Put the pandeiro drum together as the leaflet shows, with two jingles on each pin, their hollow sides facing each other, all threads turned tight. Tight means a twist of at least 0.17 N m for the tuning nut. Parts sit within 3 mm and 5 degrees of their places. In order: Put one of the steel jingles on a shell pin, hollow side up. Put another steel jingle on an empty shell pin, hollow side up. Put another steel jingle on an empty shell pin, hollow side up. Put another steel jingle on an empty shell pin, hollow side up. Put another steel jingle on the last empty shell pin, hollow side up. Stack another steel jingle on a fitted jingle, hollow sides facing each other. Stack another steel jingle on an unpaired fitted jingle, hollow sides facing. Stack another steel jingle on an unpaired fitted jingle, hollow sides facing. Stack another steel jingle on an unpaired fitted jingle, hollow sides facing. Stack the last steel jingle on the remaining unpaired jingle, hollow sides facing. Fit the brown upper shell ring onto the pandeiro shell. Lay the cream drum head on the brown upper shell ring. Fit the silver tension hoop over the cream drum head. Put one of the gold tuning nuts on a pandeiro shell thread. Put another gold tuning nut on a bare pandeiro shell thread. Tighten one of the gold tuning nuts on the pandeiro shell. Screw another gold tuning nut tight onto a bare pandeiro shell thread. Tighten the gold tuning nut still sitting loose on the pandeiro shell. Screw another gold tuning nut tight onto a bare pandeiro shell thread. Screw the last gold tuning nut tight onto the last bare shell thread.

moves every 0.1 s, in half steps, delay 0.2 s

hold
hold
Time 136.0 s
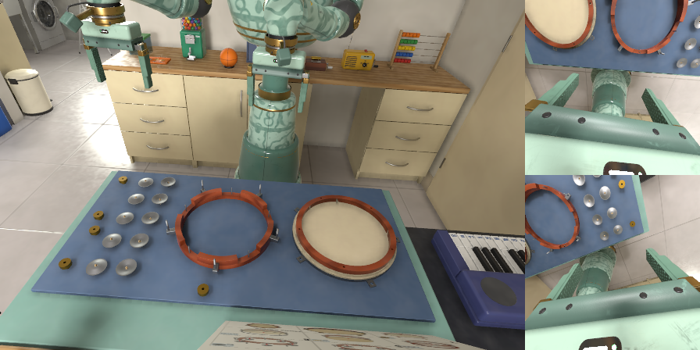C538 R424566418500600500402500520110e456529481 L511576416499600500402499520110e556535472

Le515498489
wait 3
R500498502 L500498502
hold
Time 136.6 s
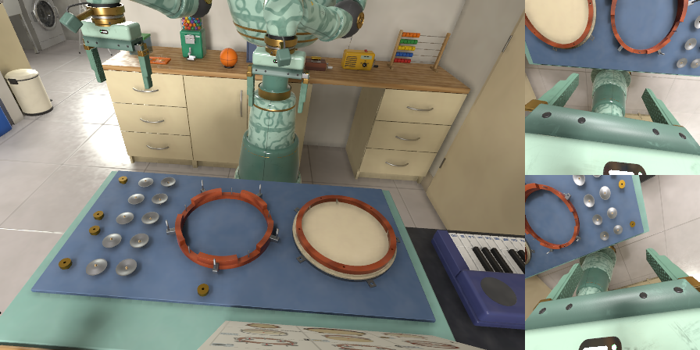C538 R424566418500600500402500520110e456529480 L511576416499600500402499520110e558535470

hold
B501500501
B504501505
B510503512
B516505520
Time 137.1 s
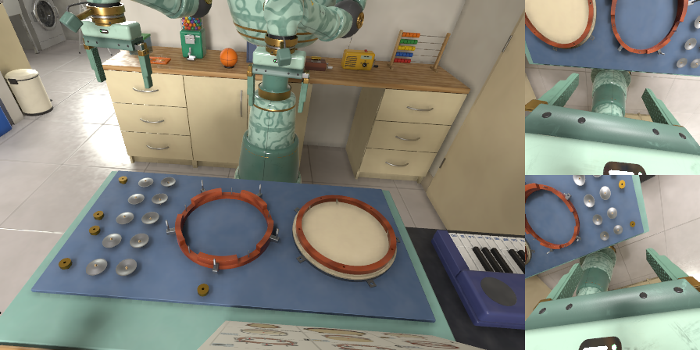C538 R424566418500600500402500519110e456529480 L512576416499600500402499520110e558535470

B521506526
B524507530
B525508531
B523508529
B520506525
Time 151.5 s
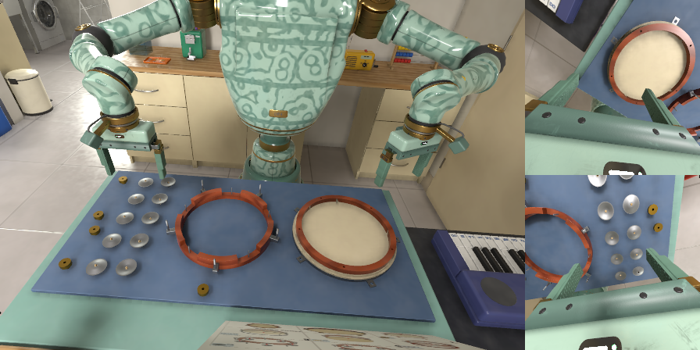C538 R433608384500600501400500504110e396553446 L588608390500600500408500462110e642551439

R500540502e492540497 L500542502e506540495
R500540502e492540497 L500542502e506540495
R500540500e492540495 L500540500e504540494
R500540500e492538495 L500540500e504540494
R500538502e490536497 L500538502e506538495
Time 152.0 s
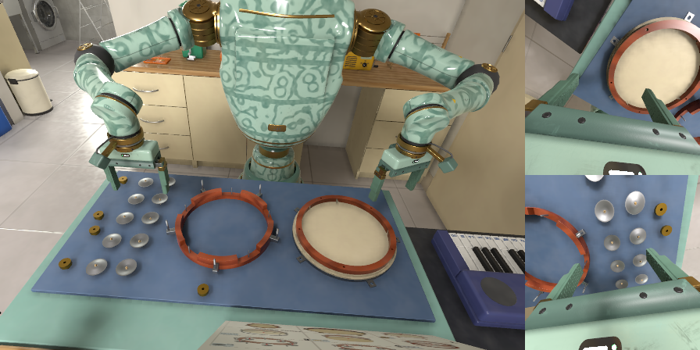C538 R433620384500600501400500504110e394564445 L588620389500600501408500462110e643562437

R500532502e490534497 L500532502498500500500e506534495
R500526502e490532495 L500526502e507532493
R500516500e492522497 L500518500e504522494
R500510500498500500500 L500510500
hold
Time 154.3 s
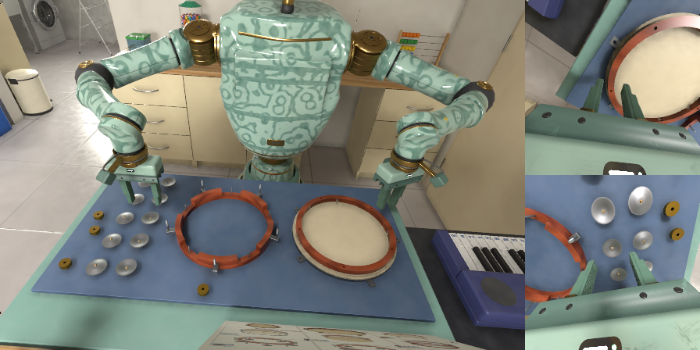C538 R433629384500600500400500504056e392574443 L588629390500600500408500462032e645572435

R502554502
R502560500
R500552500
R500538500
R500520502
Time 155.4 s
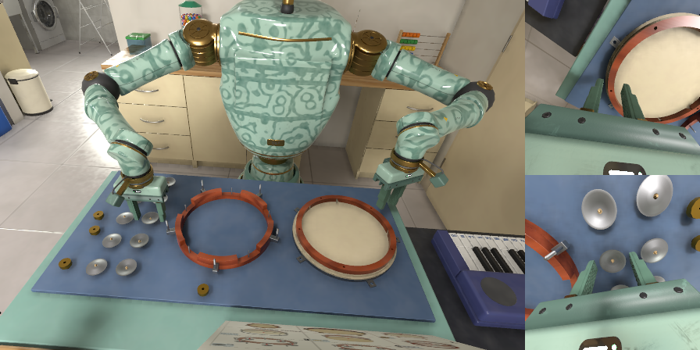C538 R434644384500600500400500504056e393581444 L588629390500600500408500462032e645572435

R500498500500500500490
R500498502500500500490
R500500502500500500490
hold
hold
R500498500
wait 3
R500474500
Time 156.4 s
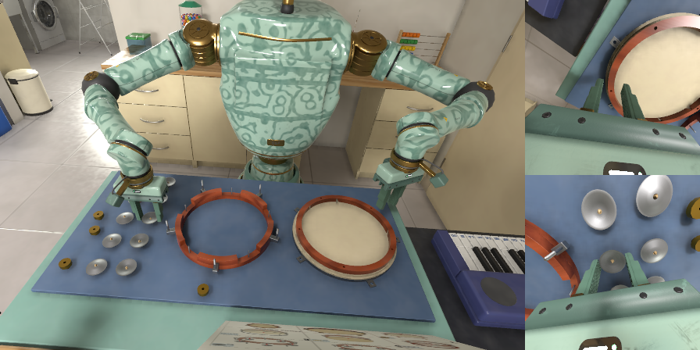C538 R434644384500600501400500504043e393581444 L588629390500600500407500462032e645572435

R504446502
R519426510
R543426518
R572450528
R593482536
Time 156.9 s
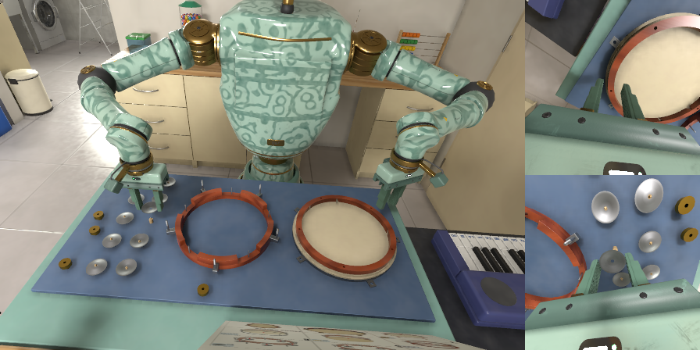C538 R436633385500600500400500504043e392577443 L588629390500600500408500462032e645572435

R586498533500498500500
R560500523
R531498513
hold
hold
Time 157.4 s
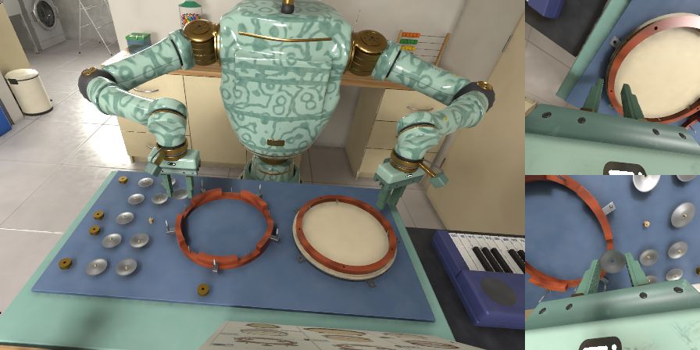C538 R455629392500600500400500504043e397576436 L588629390500600500407500462032e645572435

hold
R500528502
R502554502
R502560500
R500548500
R500538502
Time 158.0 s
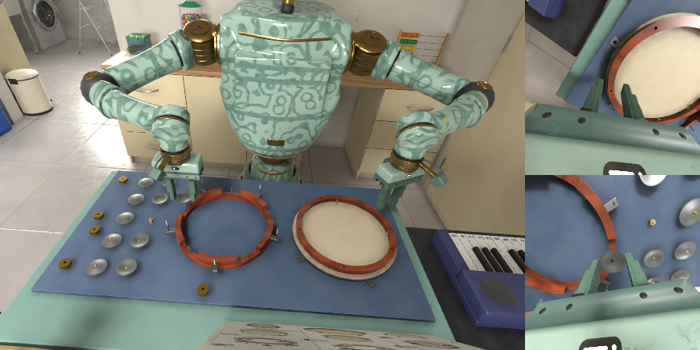C538 R455634392500600500400500504043e398579436 L588629390500600500408500462032e645572435

R500532502
R500518500
R500506500500500500513
hold
hold
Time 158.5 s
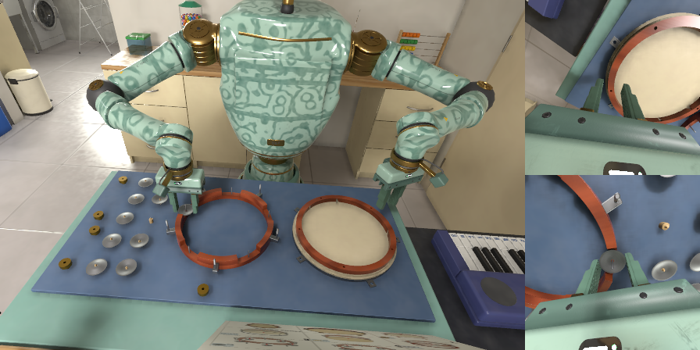C538 R455644392500600500400500504043e399584437 L588629390500600500407500462032e645572435

hold
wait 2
R500474502
R498446498
R485426485
R471428465500496500500
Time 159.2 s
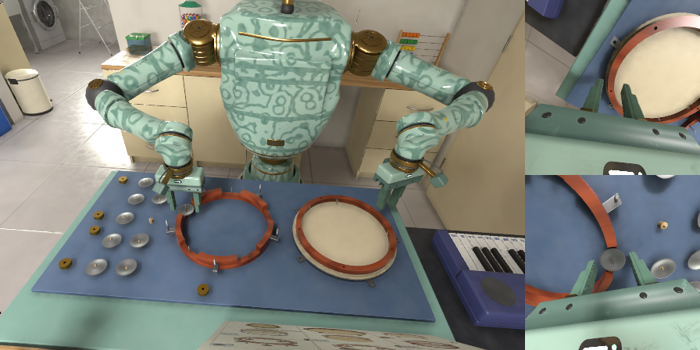C538 R455641392500600500400500504056e399583437 L588629390500600500407500462032e645572435

R449452440500494500500
R432480420500492500500
R423496411500490500500
R427500414500490500500
R441500433
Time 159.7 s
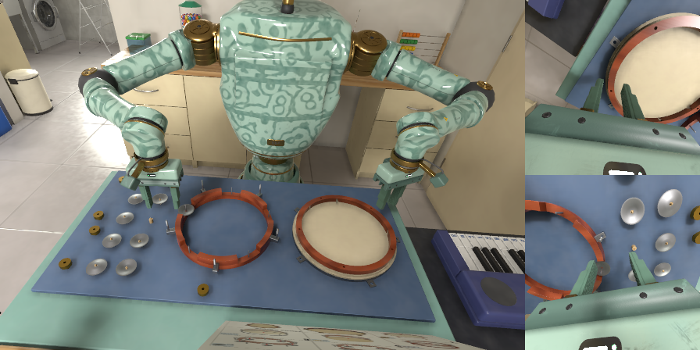C538 R444629378500600500400500499056e397576435 L588629390500600500407500462032e645572435

R460500454498496502500
R478500476
hold
hold
hold
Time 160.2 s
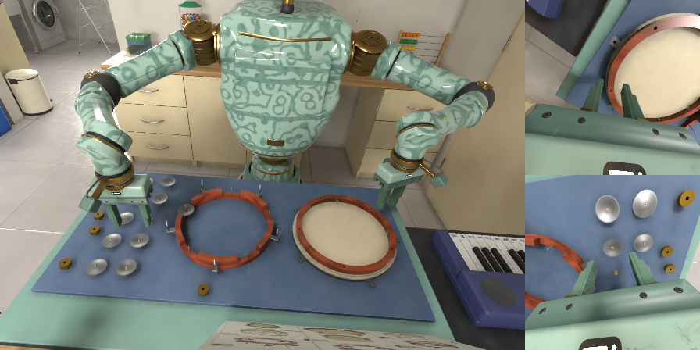C538 R432629365500600500400500494056e401576431 L588629390500600500407500462032e645572435

R500518500
R500538500
R502554502
R500558502
R500552502
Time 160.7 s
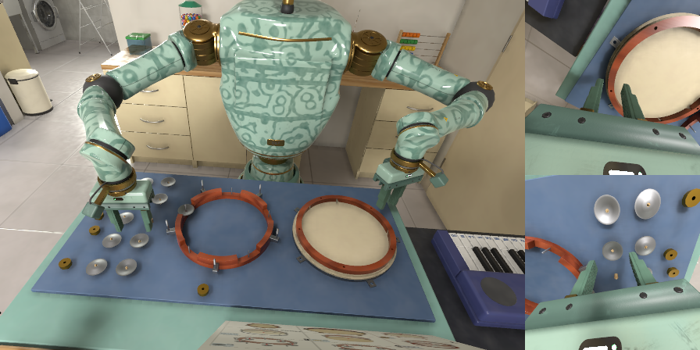C538 R433634365500600500400500494056e402578431 L588629390500600500408500462032e645572435

R500540502
R500520500
hold
hold
R500498502500500500460
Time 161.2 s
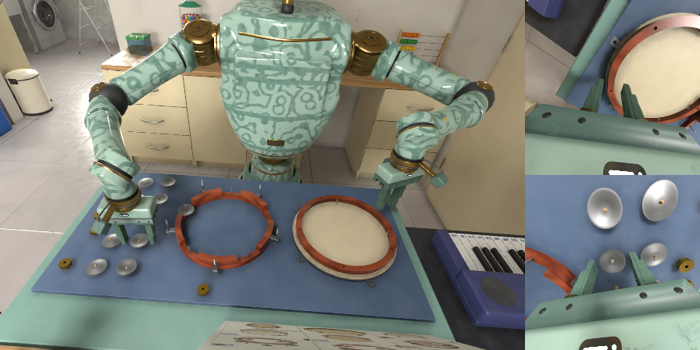C538 R433644365500600500400500495056e403583431 L588629390500600500407500462032e645572435

R500498502500500500460
R500498500500500500460
R500498500500500500490
R500500500500500500490
R500500502500500500490
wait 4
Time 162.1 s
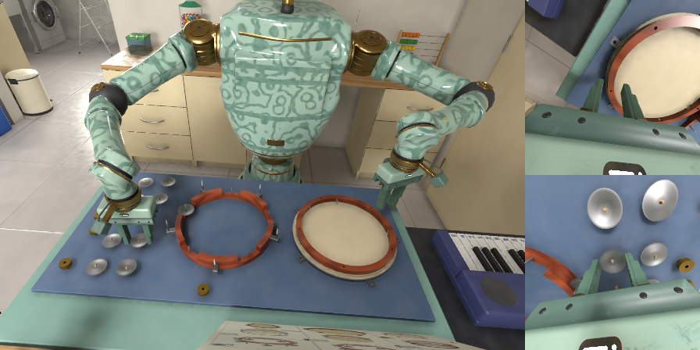C538 R433644365500600500400500495043e403583431 L588629390500600500407500462032e645572435

hold
R500474500
R502448500
R516428497500496500500
R537424493500492500500
R572448484502488500500
R598478478502482500500e553504448
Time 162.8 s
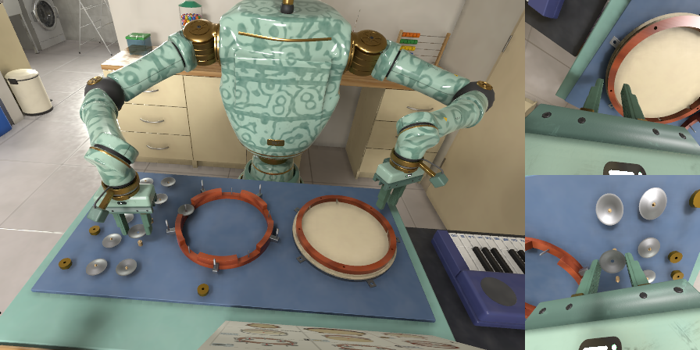C538 R435633365500600500400500493043e402580431 L588629390500600500407500462032e645572435

R610498477500480500500
R604500477498482500500
R584498483498486500500
R559498489500490500500
R529500494500494500500
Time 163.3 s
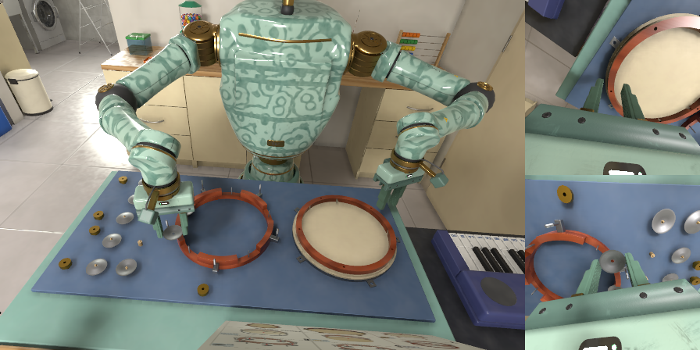C538 R459629359500600500402500478043e415579419 L588629390500600500408500462032e645573435

hold
hold
R500498502
hold
hold
R500526502
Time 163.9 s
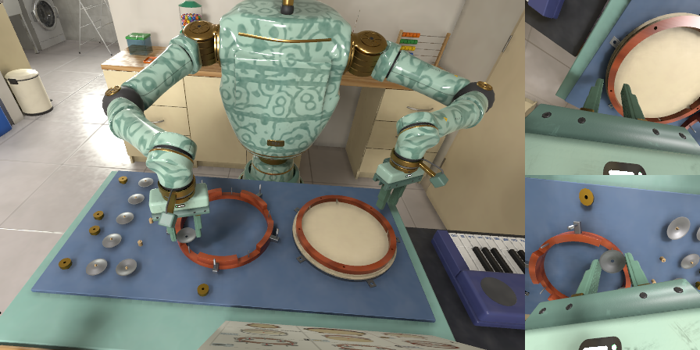C538 R465629358500600500403500474043e420579415 L588629390500600500407500462032e645573435

R500554500
R500560500
R500546500
R500536502
R500532502
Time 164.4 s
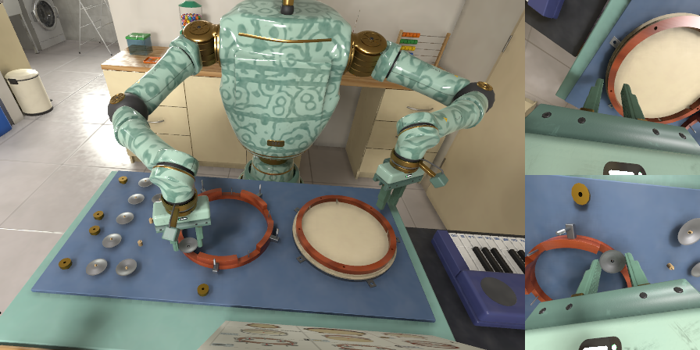C538 R465639358499600500403500474043e422583416 L588629390500600500407500462032e645573435

R500518500
R500506500500500500513
hold
hold
hold
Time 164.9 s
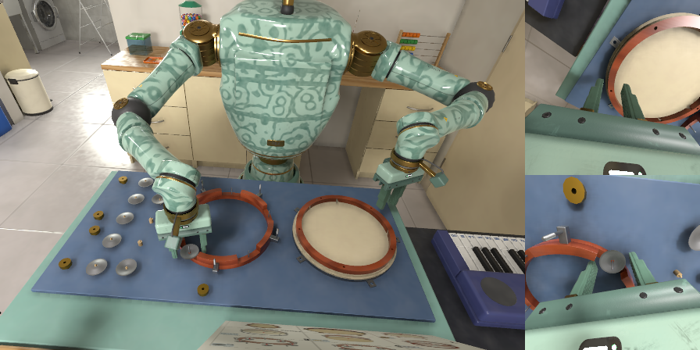C538 R465644358500600500403500474056e423587417 L588629390500600500407500462032e645573435

R500498502
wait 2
R500470500
R498440504
R484426525498498500500
R466432551500496500500
R445456580500496500500
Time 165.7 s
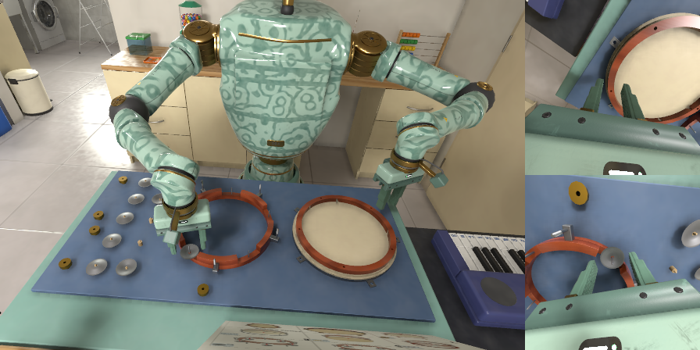C538 R465638358500600500403500474056e421584416 L588629390500600500407500462032e645573435

R434482599502494500500
R427498610502494498500
R427500610502492498500
R426500612502492500500
R429500606504494500500
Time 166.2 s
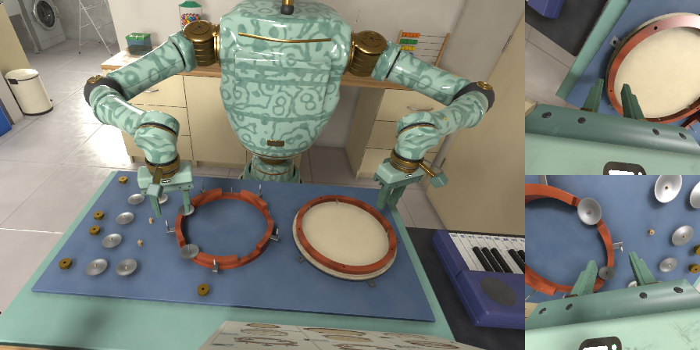C538 R451629378500600499405500470056e401578431 L588629390500600500407500462032e645573435

R443500585504496500500
R459500561502496500500
R479500530
R493502511
hold
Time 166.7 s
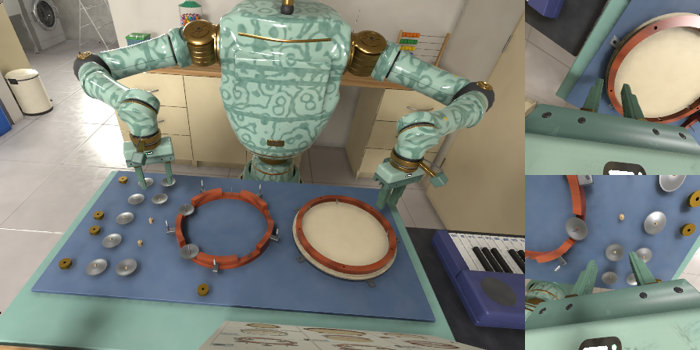C538 R435629401500600499406500465056e386571455 L588629390500600500408500462032e645573435

hold
R500516502
R500536500
R500556500
R500562500
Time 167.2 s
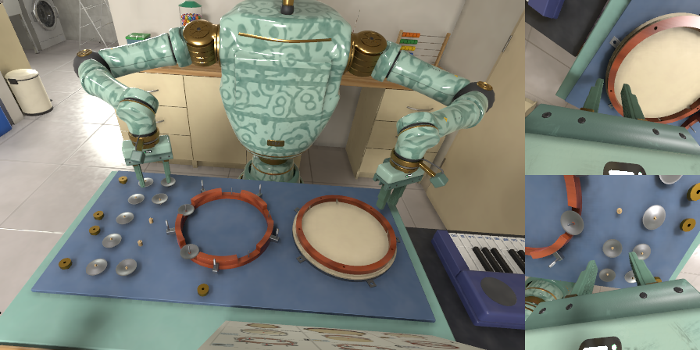C538 R434630403500600500406500465056e385571456 L588629390500600500407500462032e645573435

R500552502
R500538502
R500518502
hold
hold
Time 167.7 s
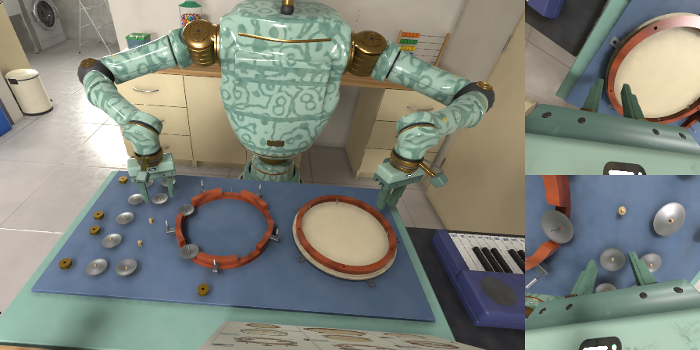C538 R434644403500600500406500465056e386577456 L588629390500600500407500462032e645573435

R500500500
R500500500500500500460
R500500500500500500460
R500498502500500500460
R500498502500500500490
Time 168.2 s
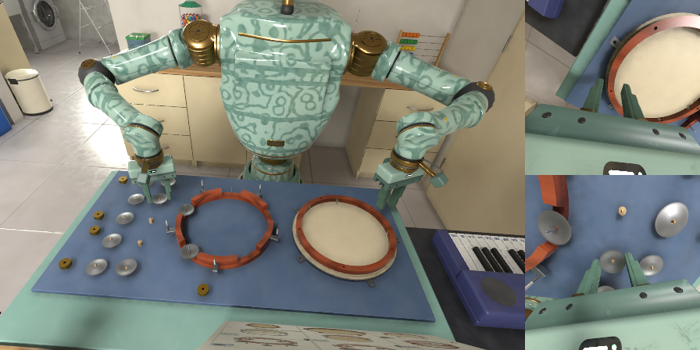C538 R434644403500600500406500465042e386577456 L588629390500600500408500462032e645573435

R500498500500500500490
R500500500500500500490
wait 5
R500470502
R504442502500498500500
R526424506500492500500
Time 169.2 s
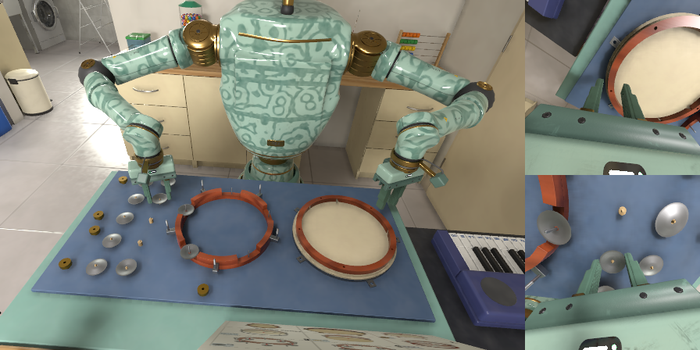C538 R434644403500600500406500465041e386577456 L588629390500600500408500462032e645573435

R551428508502486500500
R585452513502476500500
R613482520500468500500
R625498523500466500500
R627498523500464500500e570538410
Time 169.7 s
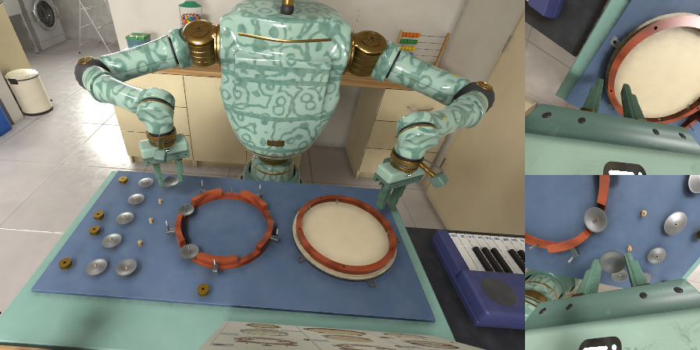C538 R447629405500600500412500453041e388574450 L588629390500600500408500462032e645573435

R627498523500464500500
R617500522500466498500
R595500518500474498500
R565498511500482498500
R534498507500490498500
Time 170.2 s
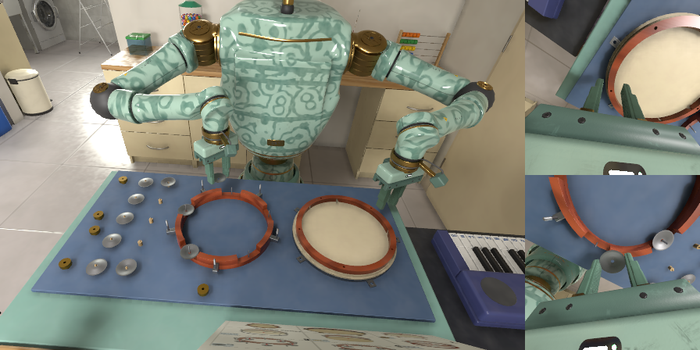C538 R479629410500600500430500428041e406582427 L588629390500600500407500462032e645572435

hold
R502500502
R500500502
R500504502
R500526500
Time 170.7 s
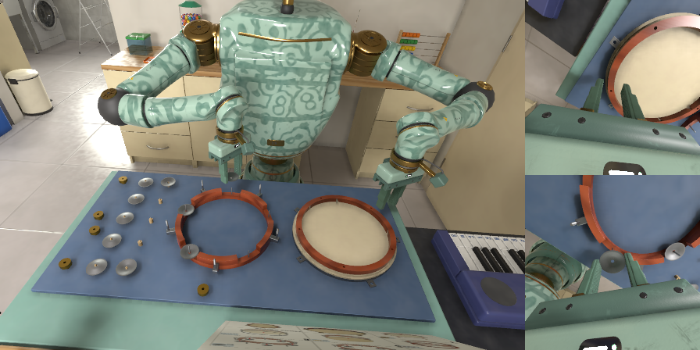C538 R485629411500600500435500424041e413583421 L588629390500600500407500462032e645572435

R500550500e504544518
R500558500e504550522
R500548500e504540520
R500538500e502530518
R500530502
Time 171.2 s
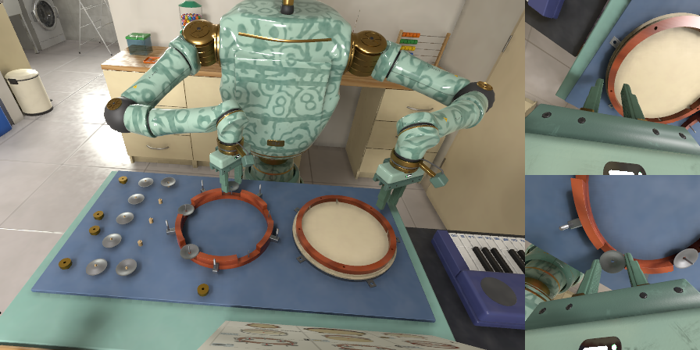C538 R485639411500600500435500424041e414590424 L588629390500600500408500462032e645573435

R500518502
R500508500500500500515
hold
R500500500
hold
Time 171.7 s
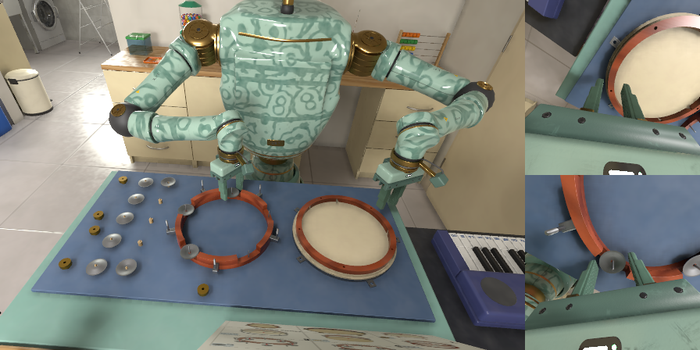C538 R485644411500600500435500424056e414595427 L588629390500600500408500462032e645572435

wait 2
R500472500
R496444502
R475426506
R449430512
R414452519
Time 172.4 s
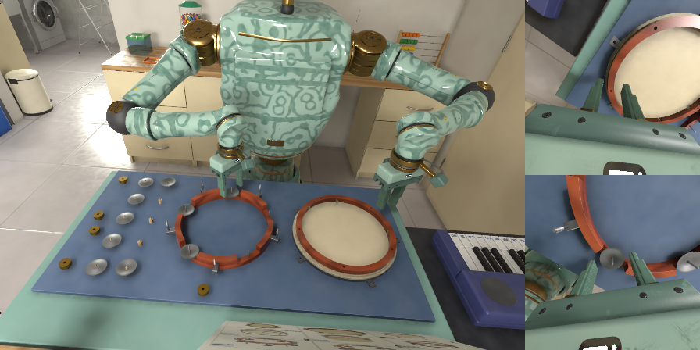C538 R485639411500600500435500424056e414591425 L588629390500600500407500462032e645572435

R390482525e408474591
R377498528e406478617
R373500528
R377500528
R386500525
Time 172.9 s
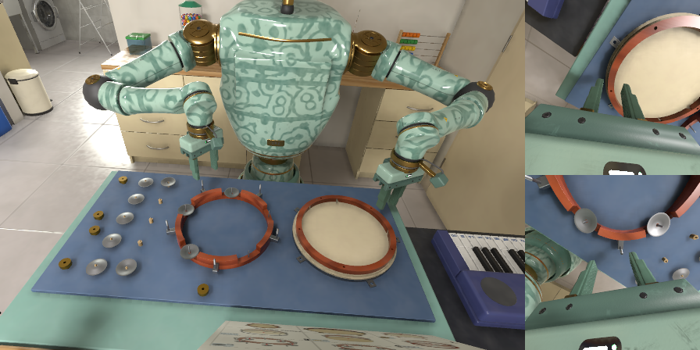C538 R463629416501600500435500424056e395580441 L588629390500600500407500462032e645572435

R406500520500500502500
R433498514
R465498507
hold
R500500502
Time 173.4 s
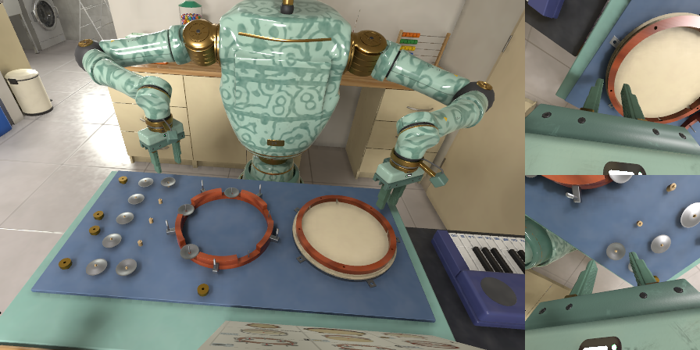C538 R437629421501600500435500424056e382566468 L588629390500600500408500462032e645572435

hold
R500502502
R500518500
R500538500
R500554500
